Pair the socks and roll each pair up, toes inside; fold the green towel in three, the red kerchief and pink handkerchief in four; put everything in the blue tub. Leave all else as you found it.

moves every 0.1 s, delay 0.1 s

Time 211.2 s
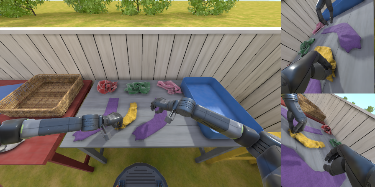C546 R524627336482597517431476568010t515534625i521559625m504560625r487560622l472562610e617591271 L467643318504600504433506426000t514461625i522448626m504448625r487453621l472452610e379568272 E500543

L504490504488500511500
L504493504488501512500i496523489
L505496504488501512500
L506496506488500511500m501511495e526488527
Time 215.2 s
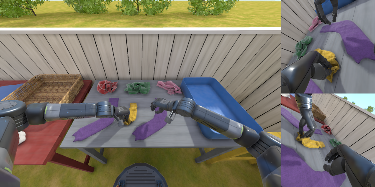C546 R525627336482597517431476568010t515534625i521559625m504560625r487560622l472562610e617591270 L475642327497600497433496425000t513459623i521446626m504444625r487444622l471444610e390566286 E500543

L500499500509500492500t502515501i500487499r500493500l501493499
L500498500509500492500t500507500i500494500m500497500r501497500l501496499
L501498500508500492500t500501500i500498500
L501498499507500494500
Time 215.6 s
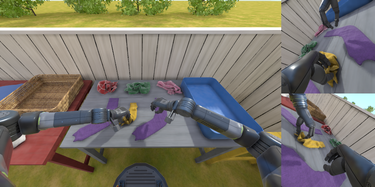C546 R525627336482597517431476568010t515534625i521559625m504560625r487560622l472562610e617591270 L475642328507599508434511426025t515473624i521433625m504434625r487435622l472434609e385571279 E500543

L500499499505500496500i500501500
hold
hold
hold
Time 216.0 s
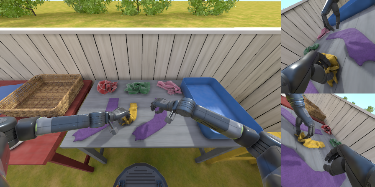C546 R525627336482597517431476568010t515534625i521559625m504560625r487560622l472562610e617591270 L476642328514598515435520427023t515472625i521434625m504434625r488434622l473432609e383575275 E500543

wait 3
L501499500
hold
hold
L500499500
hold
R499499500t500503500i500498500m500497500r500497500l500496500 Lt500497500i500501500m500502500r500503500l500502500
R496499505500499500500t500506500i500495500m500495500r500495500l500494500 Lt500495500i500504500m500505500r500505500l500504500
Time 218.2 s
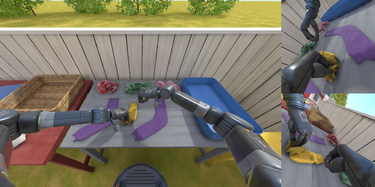C546 R501628356474596512414472543000t515543624i521553626m504551625r487551622l473553609e594590292 L475642327506600507434510426000t515461626i521445627m504448627r488452622l472446609e386570280 E500543

R477516508501493502500 L499499498498500502500t501482494i499510496m501507496l500504500
R483522506501494502500 Lt503467488i498515494m501509495
R490525503 Lt505458479i497520490m501512493
R496523501501499500500
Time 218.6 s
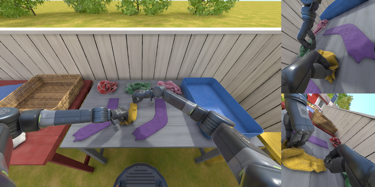C546 R491635360471595510411469533000t514543623i522552626m504551625r487551622l473553609e582594295 L475643326504600504434506425000t515461626i522448626m504449626r488453622l472451609e387569281 E500543

R499516500 Lt505461480
R501509499r500496500l500497500 Lm503511494
Rt502515495i499492497m501497498l500496500
Rt504527488i498484493m501493496
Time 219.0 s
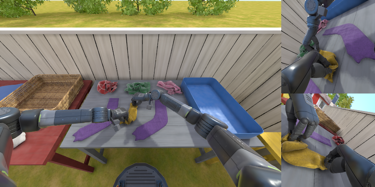C546 R490643361471595511411469532000t514543623i522552626m504551625r487550622l473552609e578597294 L475643326504600504434506425000t515457625i522446627m501450626r488454622l472451609e386569281 E500543

Rt505532483i498481491m501492495
hold
hold
R500498499t506526485
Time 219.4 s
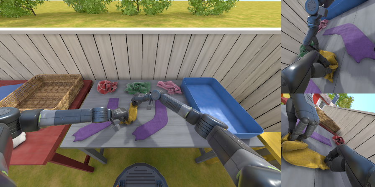C546 R490643361471595511411469532000t513550622i521552626m504551625r487547622l473549609e578597294 L474643326504600504434506425000t515457625i522446627m501450626r488454622l472451609e386569281 E500543

hold
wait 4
R500500499
R500501499
hold
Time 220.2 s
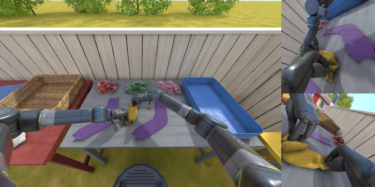C546 R489643361471595511411469532000t513550622i520553626m504551625r487547622l473549609e578597294 L474643326504600504434506425000t515457625i522446627m501450626r488454622l472451609e386569281 E500543

R500500499
R500500499
R500501499
hold
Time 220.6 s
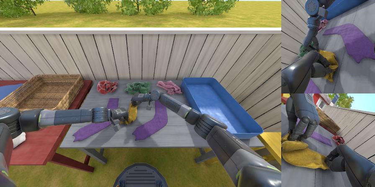C546 R489644361471595511411469532000t513550622i520553626m504551625r487547622l473549609e578597294 L474643326504600504434506425000t515457625i522446627m501450626r488454622l472451609e386569281 E500543

hold
hold
R501500499
R501501499
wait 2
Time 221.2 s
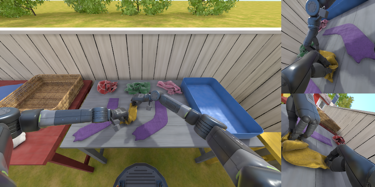C546 R489644361471595511411469532000t513550622i520553626m504551625r487547622l473549609e578598293 L474643326504600504434506425000t515457625i522446627m501450626r488454622l472451609e386569281 E500543

hold
hold
R501500500
hold
R501500499
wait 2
L500495498
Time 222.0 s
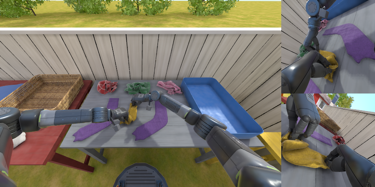C546 R489645361471595511411469532000t513550622i520553626m504551625r487547622l473549609e578598294 L474643327504600504434506425000t515457625i522446627m501450626r488454622l472451609e386569281 E500543

L498490496
L495485493
L492484490501500500500
L489488486
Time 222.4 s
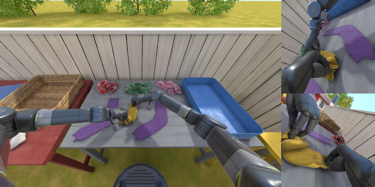C546 R489645361471595511411469532000t513550622i520553626m504551625r487547622l473549609e578598293 L473639325504600504434506426000t515457625i522446627m501450626r488454622l472451609e385567279 E500543

L487495483
L485498482
L486499483
L488499486
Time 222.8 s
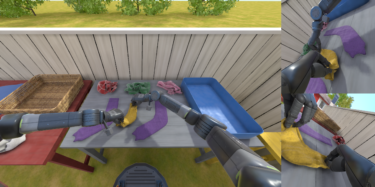C546 R489645361471595511411469532000t513550622i519553626m504551625r487547622l473549609e578598294 L468637319504600505434507425000t515457625i522446627m501450626r488454622l472451609e379565272 E500543

L492500489
L496499494
hold
hold
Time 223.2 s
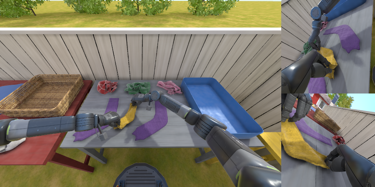C546 R489645361471595511411469532000t513550622i519553626m504551625r487547622l473549609e578598294 L464637315504600505434507425000t515457625i522446627m501450626r488454622l472451609e376565267 E500543

hold
R501498499 L503498502498500501500
R501495499500501500500 L505497504496500503500
R503491499500503500500 L508495508494499506500
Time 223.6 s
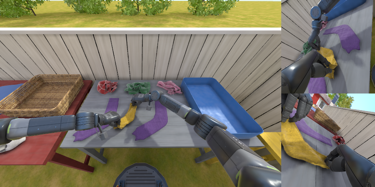C546 R489644361471595511411469533000t513550622i519553626m504551625r487547622l473549609e578598294 L464636315503600503434505425000t515457625i522446627m501450626r488454622l472451609e376564268 E500543

R505487499500503500500 L510494510492499508500e517489529
R507485498500503499500 L511494511491499508500e521487531
R510485497499504499500 L511495511491499508500
R514483495499505499500 L511497510491499508500
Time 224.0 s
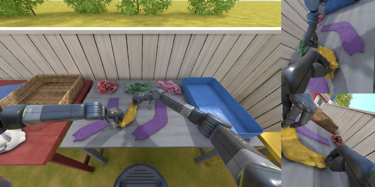C546 R491639360473596512412470537000t513550622i519553626m504551625r487547622l473549609e581596294 L468634319493599491435489425000t515457625i522446627m501450626r488454622l472451609e383560279 E500543

R519484492499507499500 L511499511491499508500
R524483489500507499500r500504500l500504500 L511500511492499508500
R529484486499507499500 L511500511492500507500
R531486484499507499500 L510501510493500506500
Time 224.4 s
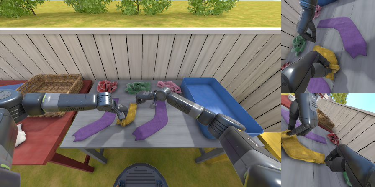C546 R500633357476596513415472545000t513550622i519553626m504551625r487548622l473550609e591593291 L471634323482596478438472427000t515456625i522446627m501450626r488454622l472451609e393557289 E500543

R530488483499507499500t505523487i500482492m500492496 L509501509494499506500
R530489481499506499500t504515492i501487495m500495498 L509502508496499504500
R530491480499506499500t503506496i501492497m500498499 L508503508
R529493479499507499500t501497500i501497500m501500501 L506506507501500500500
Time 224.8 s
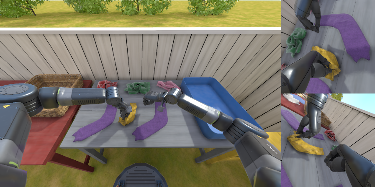C546 R513629350478597514420474554000t513550621i522552626m503551625r487551622l473553609e603591284 L475635327476593471441462429000t515456625i522446627m501450626r488454622l472451609e401557296 E500543

R526495478499507499500t500495500i500499500m500501501 L506507506502500498500
R521497480500505499500i500499500 L505507505503500498500
R515498485500503499500t500498500 L503505503503500498500
R507499492 L501503501
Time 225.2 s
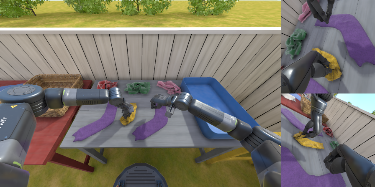C546 R523627342481597516425475561000t513544622i522551626m503551626r487551622l473553609e613590275 L477638330478594473440465428000t515456625i522446627m501450626r488454622l472451609e403559298 E500543

R501499497499501500500
hold
Rm500499500
R500499499
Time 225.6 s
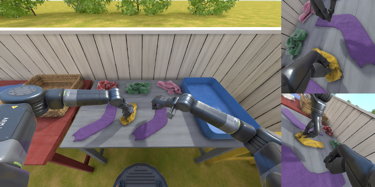C546 R524627341481597515426476562000t513544622i522551626m503551626r487551622l473553609e615589273 L477639331478594474440466428000t515456625i522446627m501450626r488454622l472451609e404560297 E500543

hold
Rm501499499
L499498499
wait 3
L500503499503501497500
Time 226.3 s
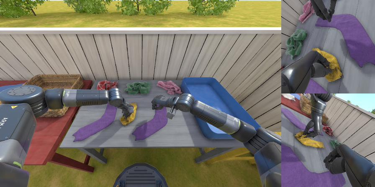C546 R524627341481597515426476562000t513544622i522551626m504551626r487551622l473553609e615589273 L477639330478594474440466428000t515456625i522446627m501450626r488454622l472451609e403560297 E500543

L501506499506502495500
L499506498507502493500
L498504498508501493500
Rt501501500 L498502497e490502493
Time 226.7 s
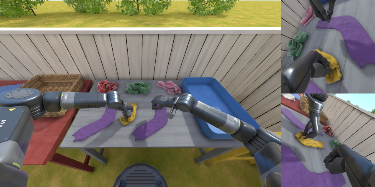C546 R524627341481597515426476562000t513544622i522551626m504551626r487551622l473553609e615589273 L478641331484597481437475427000t515456625i522446627m501450626r488454622l472451609e400562295 E500543

L499501498502500498500e497499498
hold
hold
hold
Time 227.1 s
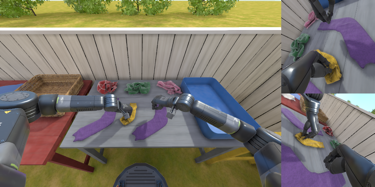C546 R524627341481597515426476562000t513544622i522551626m504551626r487551622l473553609e615589273 L477642331488598486435481426000t515456625i522446627m501450626r488454622l472451609e398563293 E500543

L500499499502499499500t505464481r500499500
L500499500503499498500t503475488i498514493m503506496r499495500l499495501
Ri499500500 L501499500504499496500t501498497i498500498m502492501r499488500l499487501
L502499501505500495500t500515500i498492499m502486500r500484501l500482500
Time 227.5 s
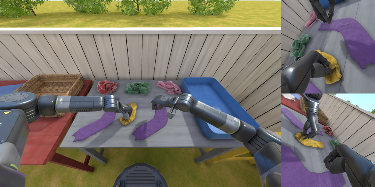C546 R524627341481597515426476562000t513544622i522551626m504551626r487551622l473553609e615589273 L477642331489599487436483425000t515456625i522446627m502450626r488452622l472450609e397563293 E500543

L501499501506500495500t500518500i498488499r501489500l501485500
L501498501506500496500t501519500i499488499m501488498r501492500l501492499
L501498500506500496500t500509500i500494500m501495499r500494499l501497500
L502498499505500495500t500502500m500498500
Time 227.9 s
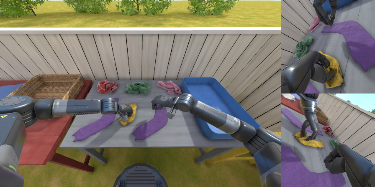C546 R524627341481597515426476562000t513544622i522552626m504551626r487551622l473553609e615589273 L478642332495600495435493424022t515471624i521434625m504435625r488437622l472432609e394566290 E500543

L501498500505500495500i501501500
L500497500504500496500t500498500
L500494500503500498500i500501500
L500489499502500498500
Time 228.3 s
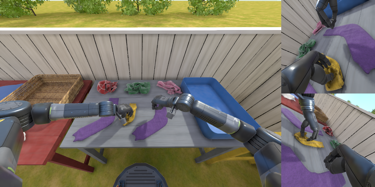C546 R525627341481597515426476562000t513544622i522552626m504551626r487551622l473553609e615589273 L479641332502600502435503424025t515474624i521433625m504433625r487433621l473431610e392568287 E500543

L498485497502501498500
L496484495
L497489496501501499500
hold
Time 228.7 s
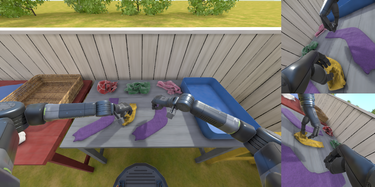C546 R524627341481597515426476562000t513544622i522552626m504551626r487551622l473553609e615589273 L478636332504600505435506425024t515473624i521434625m504433625r487433621l473431610e389566285 E500543

hold
hold
hold
R498499500501499500500 L496498497500500501500t500503500i500497500m500497500r500497500l500497500
R496499501 L492498493499500502500
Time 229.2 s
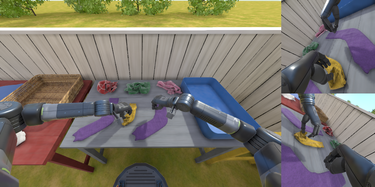C546 R524627341481597515425476562000t513544622i522552626m504551626r487551622l473553609e615589273 L478635331505600505434507425024t515473624i521434625m504433625r487433621l473431610e389566284 E500543

R492498503500498500500 L487498490497501502500
R490498504500497500500 L485498487496501503500e490489493
R487499505501496500500e492498511 L484498486497500503500e491489493
R487500505501496500500 L483499485497500504500e492491492
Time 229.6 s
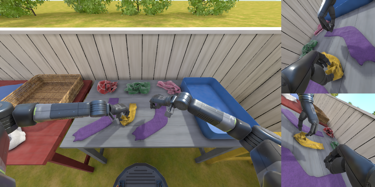C546 R521627342480597515423475559000t513544622i522552626m504551626r487551622l473553609e613589276 L473635327501600501433502426030t515476624i521431625m504430625r487430621l473429609e386563282 E500543

R487499506501497501500 L484500484496500504500
R486500505500496501500 L485501484495500504500
R485499506501496501500 L487503485496500504500
R484500507501496501500 L489506487496500504500
